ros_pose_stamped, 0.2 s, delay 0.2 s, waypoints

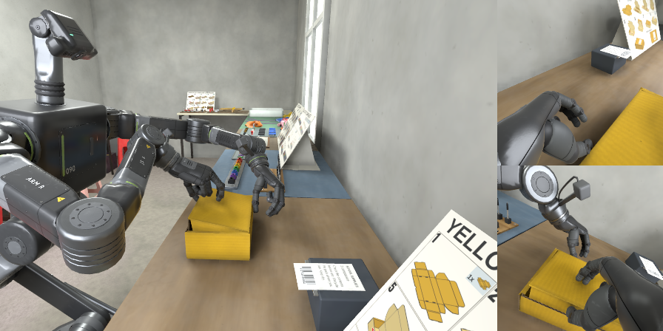R 448 26 106, 13 27 -95, 99 0 14, 47, tips 16 21 124, 24 82 125, 6 84 126, -10 40 66, -22 39 59. L 613 51 60, -22 -50 -84, -91 40 0, 28, tips 15 -24 125, 24 -67 125, 6 -67 125, -10 -40 66, -22 -39 59. Base. Camera 644 -730 421, -9 96 -28, 100 10 0
right_pose: {position: {x: 0.4484, y: 0.0259, z: 0.1057}, orientation: {x: -0.692, y: -0.706, z: -0.144, w: 0.046}}
right_gripper: {position: 0.0475}
right_thumb: {thumb_x: 0.0164, thumb_y: 0.0207, thumb_z: 0.1240}
right_index: {index_x: 0.0238, index_y: 0.0819, index_z: 0.1253}
right_middle: {middle_x: 0.0065, middle_y: 0.0844, middle_z: 0.1255}
right_ring: {ring_x: -0.0099, ring_y: 0.0396, ring_z: 0.0661}
right_little: {little_x: -0.0216, little_y: 0.0394, little_z: 0.0592}
left_pose: {position: {x: 0.6128, y: 0.0512, z: 0.0598}, orientation: {x: 0.524, y: -0.804, z: 0.153, w: 0.238}}
left_gripper: {position: 0.0276}
left_thumb: {thumb_x: 0.0150, thumb_y: -0.0244, thumb_z: 0.1247}
left_index: {index_x: 0.0240, index_y: -0.0670, index_z: 0.1249}
left_middle: {middle_x: 0.0059, middle_y: -0.0670, middle_z: 0.1254}
left_ring: {ring_x: -0.0097, ring_y: -0.0401, ring_z: 0.0661}
left_little: {little_x: -0.0216, little_y: -0.0392, little_z: 0.0594}
base: {forward: 0.0000, left: 0.0000, turn_left: 0.000}

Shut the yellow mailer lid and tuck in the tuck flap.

right_pose: {position: {x: 0.4398, y: 0.0201, z: 0.1008}, orientation: {x: -0.690, y: -0.720, z: -0.040, w: 0.070}}
right_gripper: {position: 0.0524}
right_thumb: {thumb_x: 0.0149, thumb_y: 0.0118, thumb_z: 0.1240}
right_index: {index_x: 0.0238, index_y: 0.0818, index_z: 0.1253}
right_middle: {middle_x: 0.0055, middle_y: 0.0784, middle_z: 0.1245}
right_ring: {ring_x: -0.0098, ring_y: 0.0396, ring_z: 0.0670}
right_little: {little_x: -0.0214, little_y: 0.0394, little_z: 0.0588}
left_pose: {position: {x: 0.6167, y: 0.0766, z: 0.0698}, orientation: {x: 0.524, y: -0.803, z: 0.154, w: 0.237}}
left_gripper: {position: 0.0258}
left_thumb: {thumb_x: 0.0147, thumb_y: -0.0267, thumb_z: 0.1247}
left_index: {index_x: 0.0239, index_y: -0.0676, index_z: 0.1248}
left_ring: {ring_x: -0.0098, ring_y: -0.0403, ring_z: 0.0659}
left_little: {little_x: -0.0210, little_y: -0.0395, little_z: 0.0586}
base: {forward: 0.0001, left: -0.0001, turn_left: 0.000}
